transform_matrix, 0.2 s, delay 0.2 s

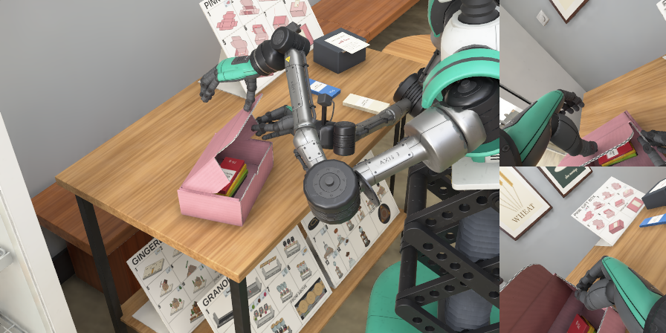R 525 -9 122, 95 27 -17, 27 -96 0, 0, tips 15 37 124, 19 51 126, 5 51 124, -12 48 120, -27 50 108. L 563 70 243, 25 -3 -97, -96 11 -25, 72, tips 15 -3 125, 21 -91 125, 4 -91 125, -12 -91 122, -27 -91 109. Base. Camera 177 1270 1040, 22 -75 -62, -97 -23 -6
right matrix: 0.163 0.272 0.948 0.525 0.042 -0.962 0.269 -0.009 0.986 -0.004 -0.168 0.122; gripper: 0.000; thumb: 0.015 0.037 0.124; index: 0.019 0.051 0.126; middle: 0.005 0.051 0.124; ring: -0.012 0.048 0.120; little: -0.027 0.050 0.108
left matrix: -0.109 -0.962 0.251 0.563 -0.994 0.106 -0.028 0.070 0.000 -0.252 -0.968 0.243; gripper: 0.072; thumb: 0.015 -0.003 0.125; index: 0.021 -0.091 0.125; middle: 0.004 -0.091 0.125; ring: -0.012 -0.091 0.122; little: -0.027 -0.091 0.109
base: 0.000 0.000 0.000

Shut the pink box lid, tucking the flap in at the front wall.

right matrix: 0.163 0.276 0.947 0.525 0.043 -0.961 0.273 -0.009 0.986 -0.004 -0.168 0.122; thumb: 0.015 0.062 0.113; index: 0.020 0.039 0.121; middle: 0.005 0.044 0.120
left matrix: -0.108 -0.975 0.196 0.553 -0.994 0.107 -0.020 0.071 -0.002 -0.196 -0.981 0.206; gripper: 0.073; ring: -0.012 -0.092 0.122; little: -0.028 -0.093 0.108
